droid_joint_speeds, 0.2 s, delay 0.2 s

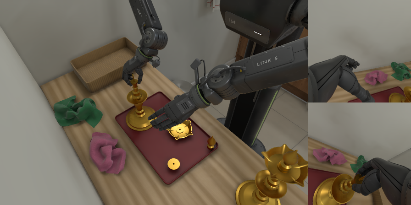R joints 102 38 -120 113 53 -77 114, 529 -174 1084, 0 0 -100, 87 -50 0, 20, tips 12 23 104, 19 54 105, 3 55 105, -10 49 102, -23 51 92. L joints -56 144 38 110 34 -16 141, 572 79 1178, 6 -64 -77, -100 -9 0, 81, tips 13 10 103, 18 -89 104, 3 -89 105, -11 -90 102, -24 -88 86. Torso joints 882. Base. Camera 815 431 1696, -34 -57 -75, -80 59 -8

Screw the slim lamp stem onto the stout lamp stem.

[0.18, 0.27, -0.22, 0.19, -0.24, 0.72, -0.79, 0.73, -0.006, -0.021, 0.005, 0.002, 0.018, 0.006, 0.000, 0.005, 0.003, 0.000, 0.008, 0.000, 0.000, 0.000, 0.000, 0.02, 0.01, -0.01, 0.00, 0.02, 0.01, 0.00, 0.00, 0.000, 0.000, 0.000, 0.000, 0.000, 0.000, 0.000, 0.000, 0.000, 0.000, 0.000, 0.000, 0.000, 0.000, 0.000, -0.005, 0.000, 0.000, 0.00]
